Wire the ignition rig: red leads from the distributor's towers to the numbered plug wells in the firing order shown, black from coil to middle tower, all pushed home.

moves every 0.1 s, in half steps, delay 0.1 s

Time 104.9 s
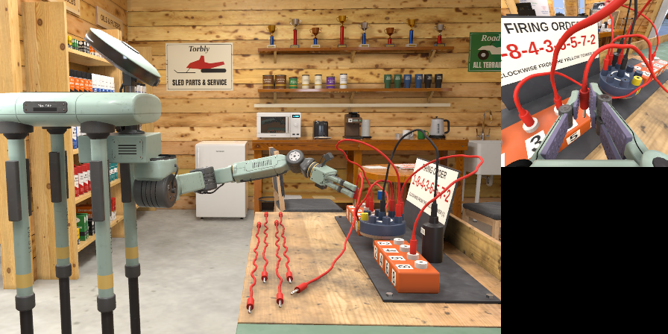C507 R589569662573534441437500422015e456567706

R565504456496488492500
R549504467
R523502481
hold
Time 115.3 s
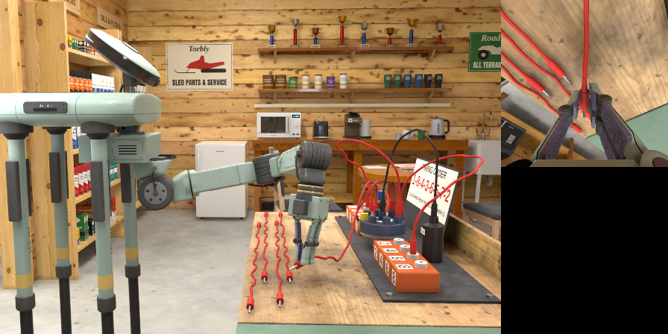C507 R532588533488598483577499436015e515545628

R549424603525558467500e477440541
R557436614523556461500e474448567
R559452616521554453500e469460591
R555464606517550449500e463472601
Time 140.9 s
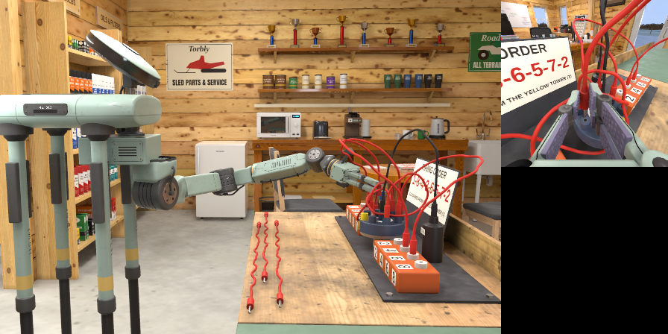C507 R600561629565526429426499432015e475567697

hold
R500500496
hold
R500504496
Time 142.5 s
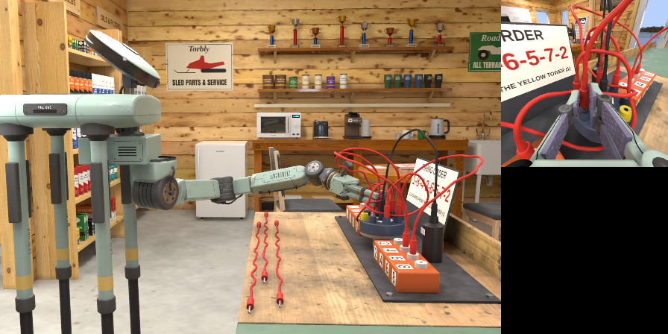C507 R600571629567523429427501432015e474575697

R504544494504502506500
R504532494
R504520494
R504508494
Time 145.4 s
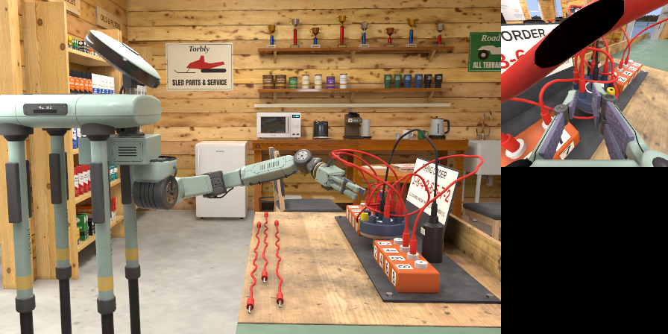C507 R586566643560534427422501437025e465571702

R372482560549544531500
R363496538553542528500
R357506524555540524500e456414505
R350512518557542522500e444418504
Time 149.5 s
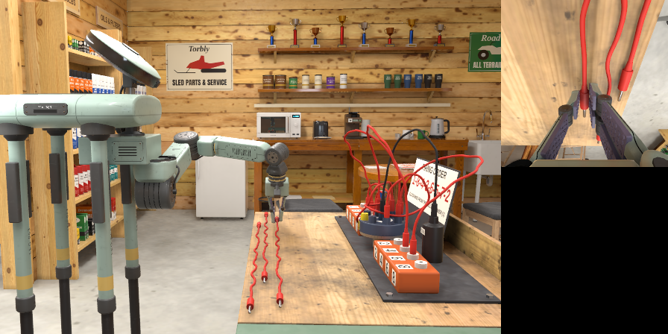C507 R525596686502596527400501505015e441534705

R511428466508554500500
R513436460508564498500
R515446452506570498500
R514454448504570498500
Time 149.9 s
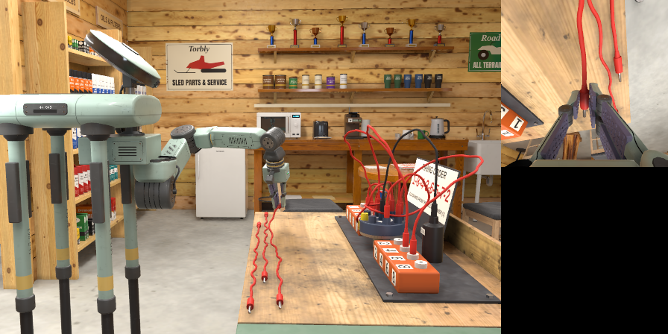C507 R527582679514595529410500543015e439529703

R516458439500570502500
R518460431494568506500
R522462421487562518500
R521466413479548533500
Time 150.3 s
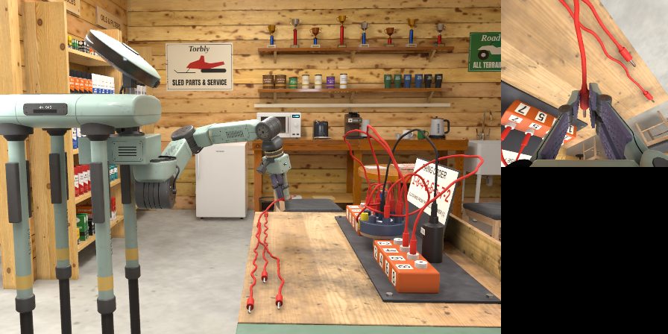C507 R531573665523596517441500581015e441529703

R519472411471526547500
R516478418468504555500
R514482430468484557500
R510486440468472555500
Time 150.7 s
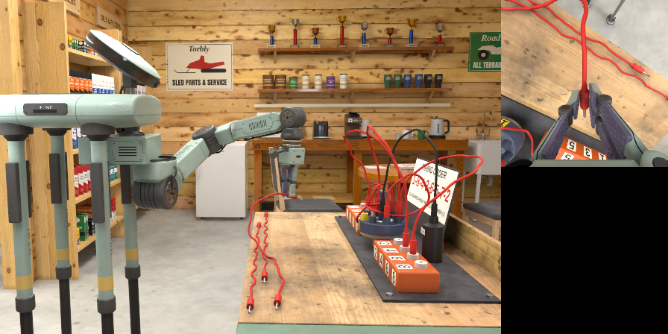C507 R534568650497600498454500589015e461529697

R508488448465466551500
R509492454465462545500
R509492458463460541500
R509492458459456539500
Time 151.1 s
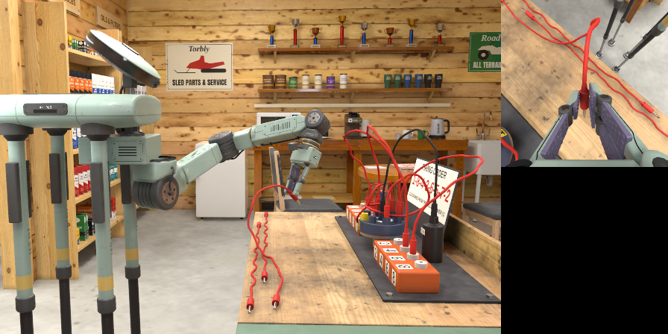C507 R536566639465589471436500577015e476533690

R511492460459454533500e497544518
R511490462457452529500e481546529
R511490462457450523500e465554539
R513490462455448519500e451560545
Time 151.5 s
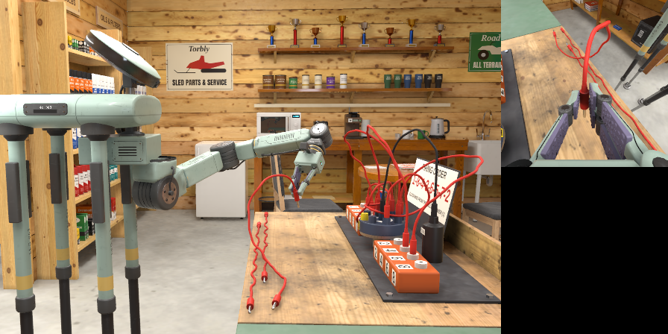C507 R538564630461566436415500552015e477542693

R513490464454448515500
R513490464454446509500
R515490464454444505500
R517490463458444501500
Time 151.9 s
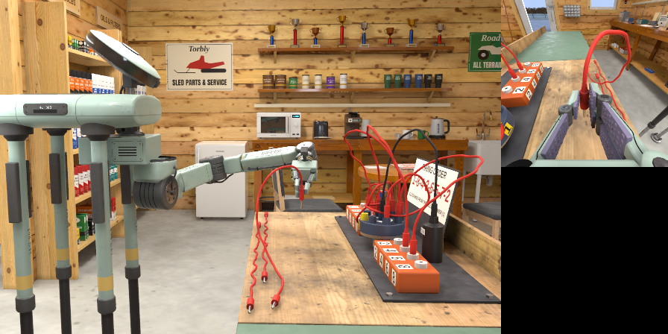C507 R541562621488533406401500513015e465556702

R517492463462442497500e409568531
R517492463466438493500e413558523
R517490463472438491500
R519490463476438489500
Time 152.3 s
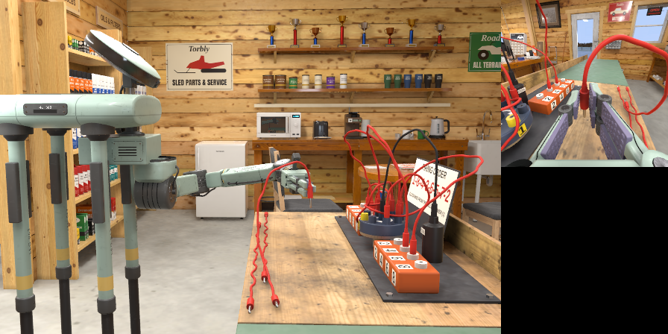C507 R545560614528507404404500472015e448569708

R519492463482440489500
R517492465488444488500
R517492467492446490500
R517492467496448494500
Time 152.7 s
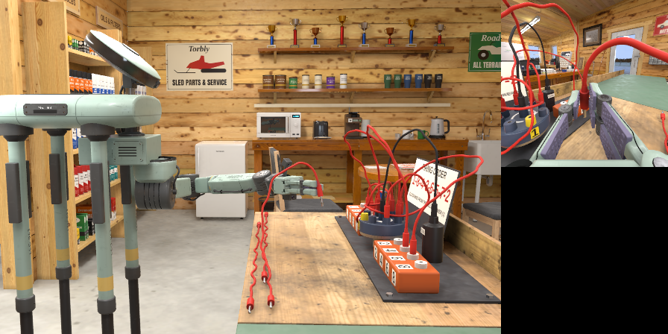C507 R550558607564493423423500436015e440573709

R519494467500452498500
R521496467504452500500e577390478
R527496467504450504500e603390457
R533498469506448510500
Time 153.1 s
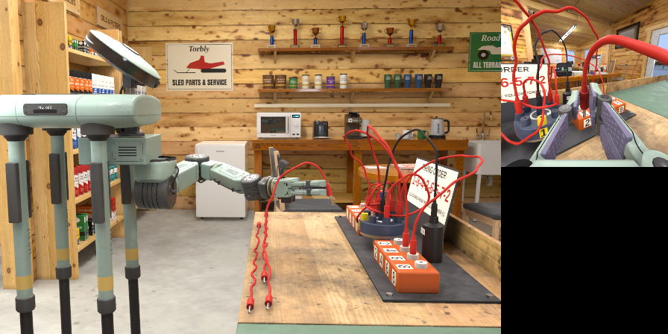C507 R554557600586492450450499414015e450555708

R543500477508446516500
R556504486509440522500e635440404
R564508500507438528500e627478402
R572514510503438534500e619510402
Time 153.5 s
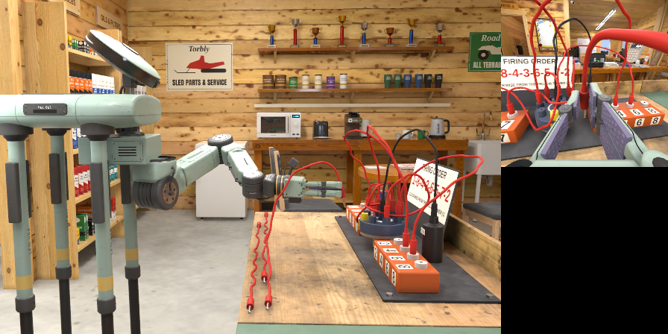C507 R564558597599505486486499401015e474536692

R576512516501448532500e592512415
R583512518499462524500e564514436
R579506518498478514500
R566504514
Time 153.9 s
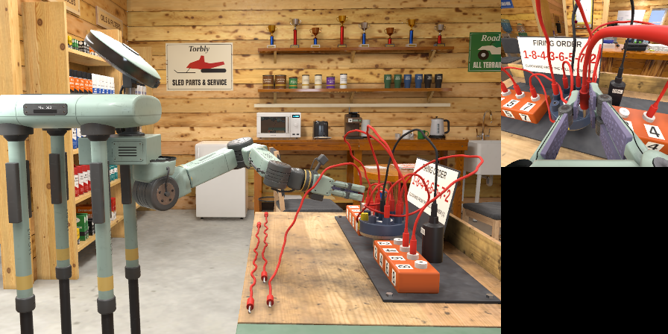C507 R578561600596524517518500402015e494538676

R544500509
hold
R504498502
hold
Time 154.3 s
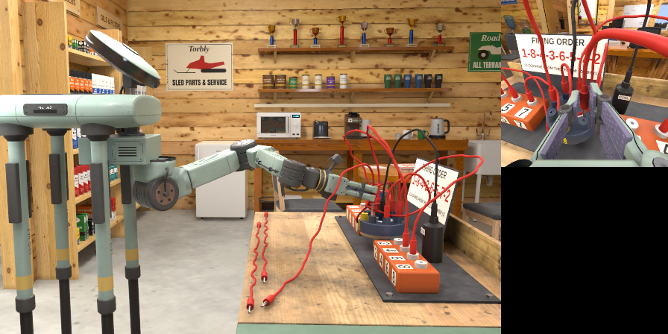C507 R588561602594526521521500402015e496539673

hold
hold
R502508502
R504518506
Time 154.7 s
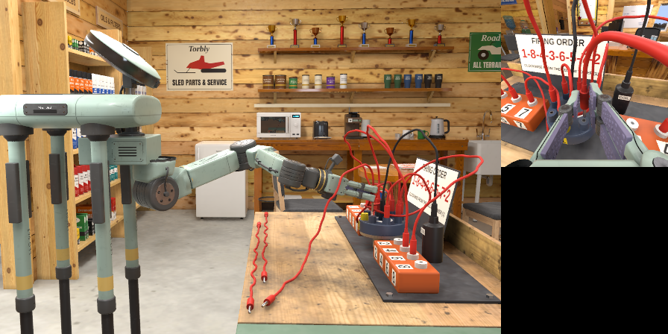C507 R588561602594526520521500402015e496540673

R504524506
R502522502
R500514500
hold
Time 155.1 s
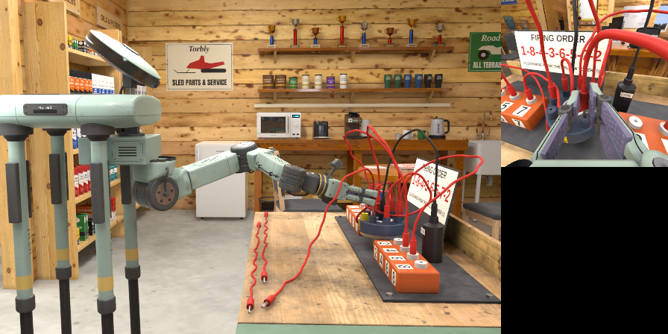C507 R588565603594526520521500402015e496542674

hold
hold
hold
R500516502
R500534502
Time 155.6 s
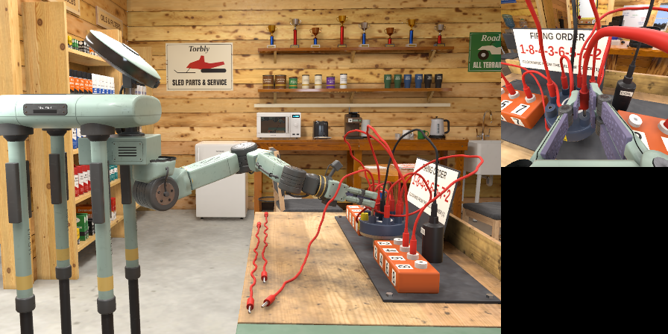C507 R588566603594526520521500402015e496542674

R502542502
R502544502
R502548502
R502548502
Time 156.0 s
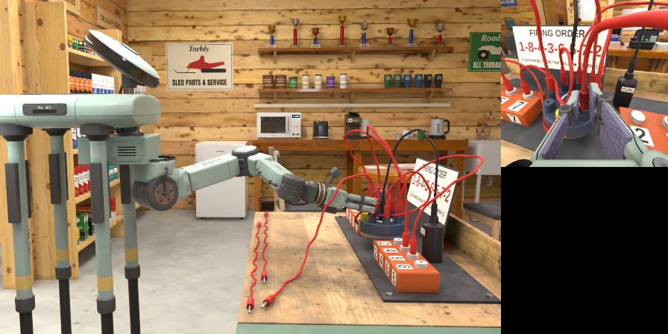C507 R588570603595524520521500402015e497545674

R502548502
R504548504
R504538504
R504526504
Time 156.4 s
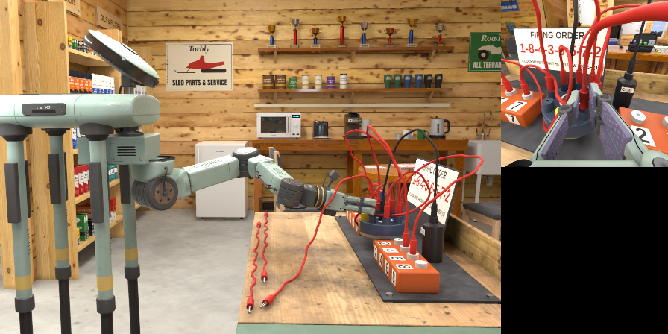C507 R588571603596520520521499402015e498547674

R504514504
R504504504
R504502504
hold
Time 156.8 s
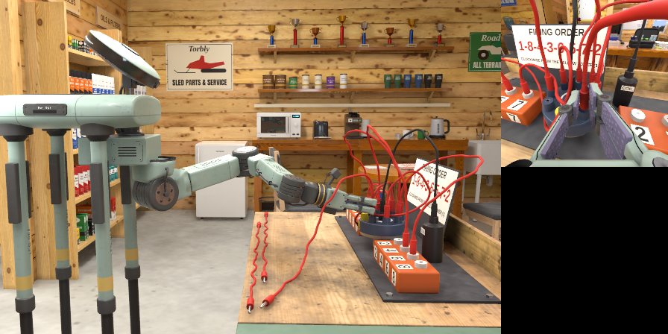C507 R588571603595525520521500402015e497546674

hold
R502516504e502498496
R502528504
R502542504
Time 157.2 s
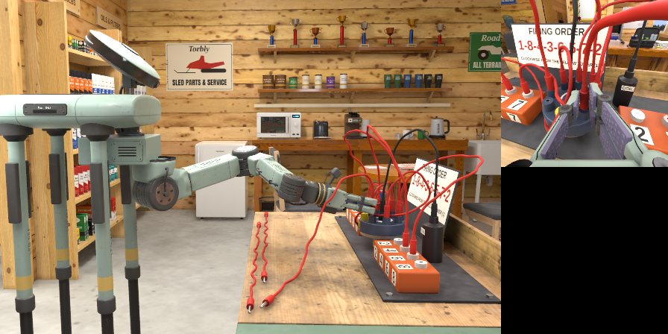C507 R588571603595524520521500402015e497545674

R504554504
R504556504500498510500
hold
R502526504
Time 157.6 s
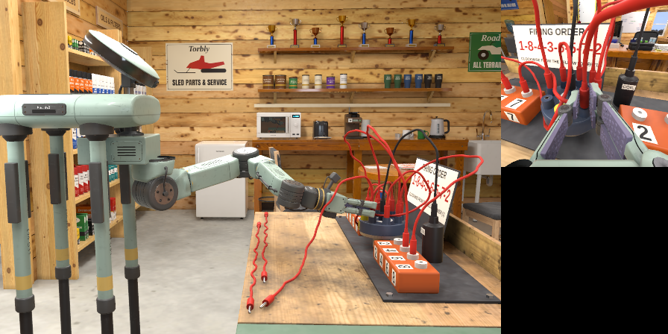C507 R588573603596521520521499402015e498547674

R502512504
R502498504
R502490504
R500488504
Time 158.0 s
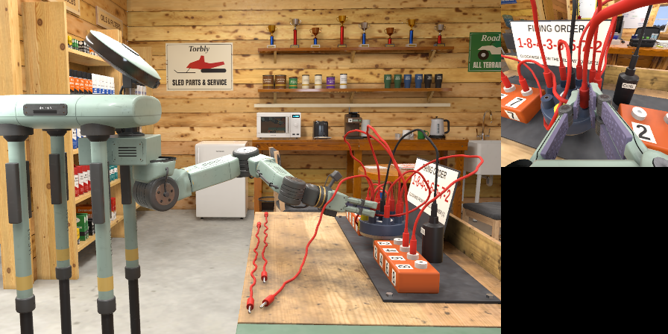C507 R588573603595525520521500402015e498546674

hold
R500488502
hold
R498498500500500500500
hold
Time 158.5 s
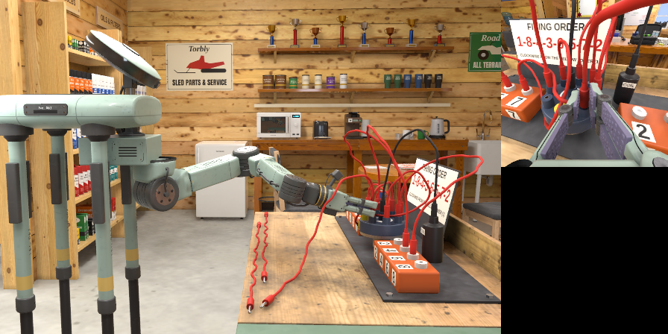C507 R588573603594527520521500402015e497545674

hold
hold
R500500500
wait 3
R500500500500500500510
R500500500500500500509
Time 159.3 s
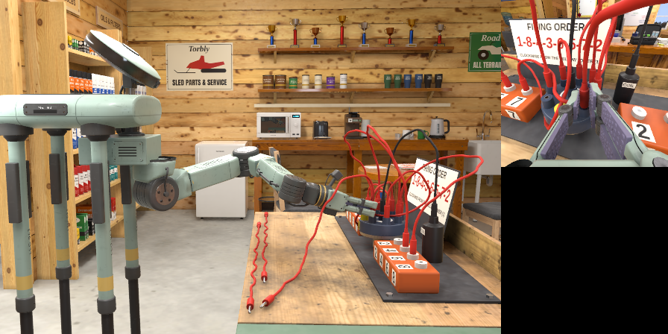C507 R588573603594527520521500402015e498546674

hold
hold
hold
R486494498
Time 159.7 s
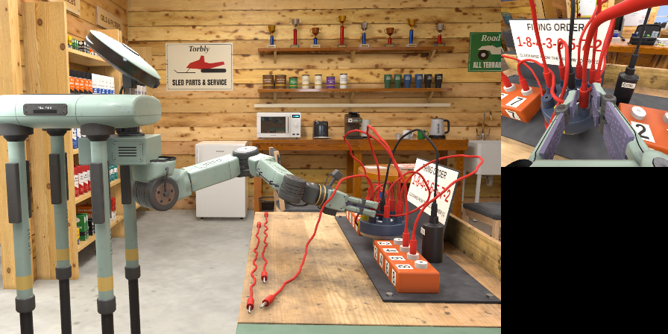C507 R588573602594527520521500402024e498546674

R462480493502498498500
R430468486500500502500
R403464479498504508500
R383464475497512520500
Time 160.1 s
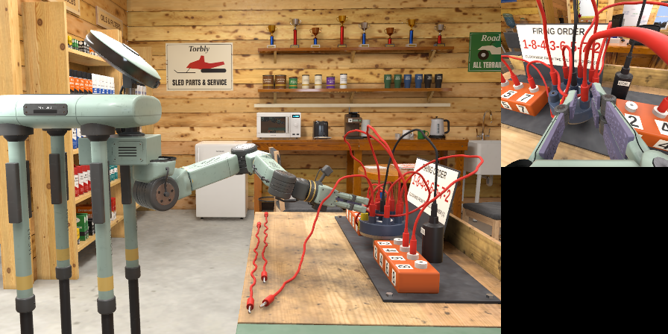C507 R581570601594527520521500402024e496543674

R373464474495518532500
R365474480495522546500
R358488486496520554500
R360506486496512560500e486488510
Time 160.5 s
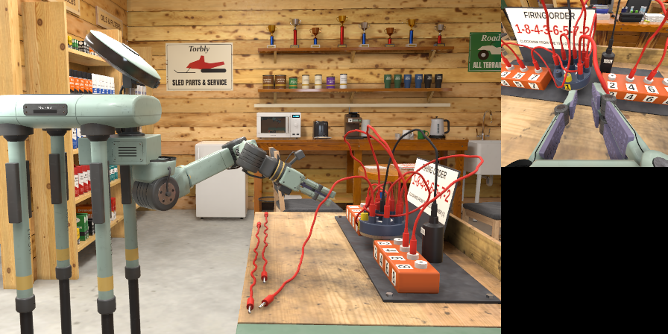C507 R552562596586551507508501400024e489538680

R363518478496504566500e508480484
R381520451496494568500
R406518417494482568500
R433516386492472564500
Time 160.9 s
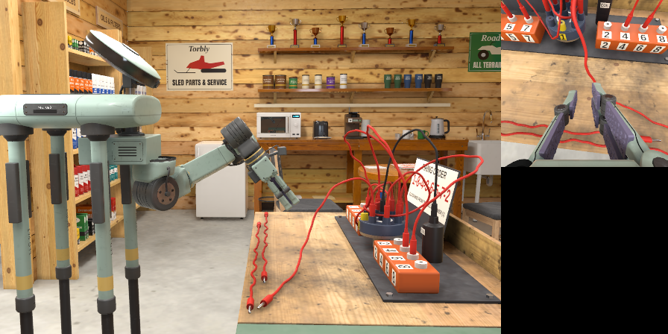C507 R526565590556583504507500400024e490535678

R452512369490464560500e572472358
R468508363488460552500e558482360
R480506363485458542500e544494371
R486508358485454534500e534502377
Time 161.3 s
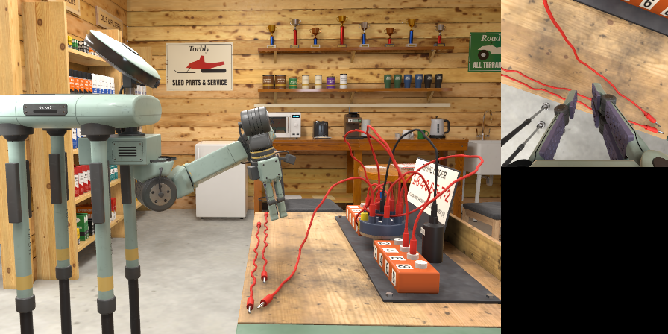C507 R517568563518598507532501405024e505529650

R490508354483450529500e526506379
R490508354483446525500e517508387
R490510354481442523500e511514398
R486520360479440519500e507522412
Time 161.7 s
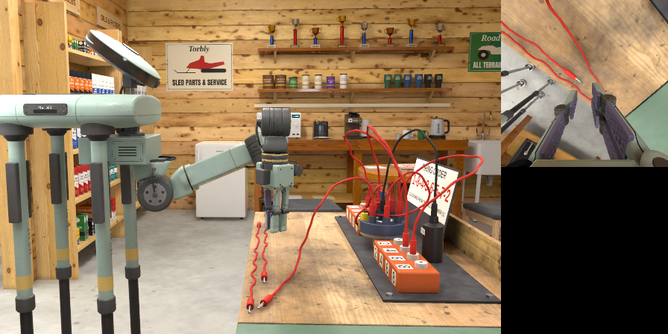C507 R514569534496600499564501423024e510530625

R482530364476440515500e504524428
R481550391478446511500e505528458
R484572424480452509500
R491576462484468504500
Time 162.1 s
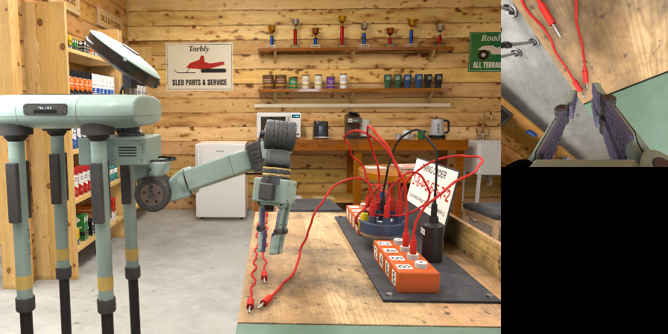C507 R511575511490598484586501450024e511534609

R498562484490484502500
R500538496496494500500
R500516498
R500504500
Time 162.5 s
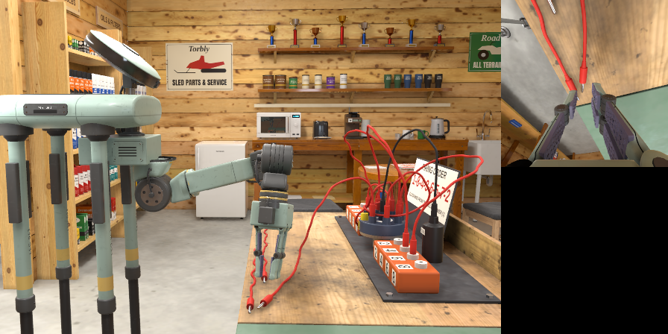C507 R509588506490597477593500464024e513541610

hold
hold
R502522510498504500500e502504514
R507554524498512500500
